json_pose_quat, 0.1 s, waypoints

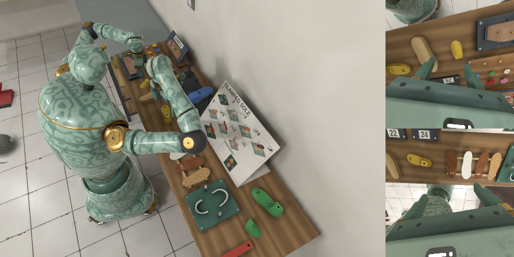R 344 -226 292, 0 0 -100, 0 -100 0, 110. L 467 182 129, 0 0 -100, 64 77 0, 69. Base. Camera 7 -794 1059, 37 43 -82, 75 -66 0
{"right": {"position": [0.344, -0.226, 0.292], "rotation": [0.000, -1.000, 0.000, 0.000], "gripper": 0.110}, "left": {"position": [0.467, 0.182, 0.129], "rotation": [0.001, -0.339, -0.941, -0.001], "gripper": 0.069}, "base": [0.000, 0.000, 0.000]}

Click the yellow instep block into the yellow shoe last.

{"left": {"position": [0.469, 0.192, 0.117], "rotation": [0.001, -0.246, -0.969, 0.001]}, "base": [-0.001, 0.000, 0.000]}
